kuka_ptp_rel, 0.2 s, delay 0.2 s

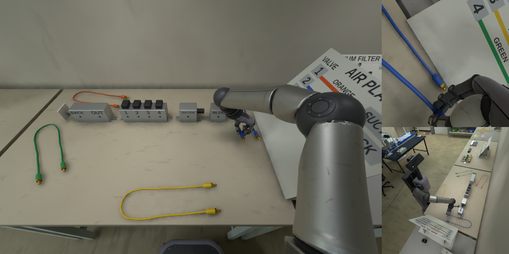R joints 119 20 37 79 -78 -91 129, 533 -218 890, -15 -5 -99, 0 -100 5, 8, tips 13 25 105, 20 44 105, 6 48 106, -8 34 51. Torso joints 713. Base. Head 0 49. Camera 130 -2 1383, 66 0 -75, 0 -100 0

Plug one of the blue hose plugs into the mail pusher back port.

PTP_REL {A1 3.03, A2 0.97, A3 0.87, A4 5.17, A5 -2.42, A6 1.72, A7 -2.86}
GRIP(0.0)
SET_thumb({thumb_x 0.0, thumb_y 0.9, thumb_z 0.1})
SET_index({index_x -0.3, index_y -1.4, index_z -0.2})
SET_ring({ring_x 0.0, ring_y 0.9, ring_z -0.6})
